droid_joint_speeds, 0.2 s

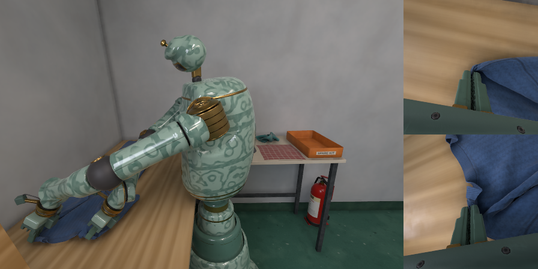R joints 64 -23 -102 52 45 -84 -45, 491 183 825, 67 4 -75, -17 -96 -20, 3. L joints 76 13 -98 47 -142 52 29, 695 158 823, 56 4 -83, -16 -98 -15, 3. Torso joints 345. Base. Camera 148 773 1357, -12 -94 -31, -99 14 -4

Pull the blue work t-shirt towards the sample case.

[0.00, 0.00, 0.00, 0.00, 0.00, 0.00, 0.00, 0.95, 0.00, 0.00, 0.00, 0.00, 0.00, 0.00, 0.00, 0.95, 0.000, 0.000, 0.000, 0.00]
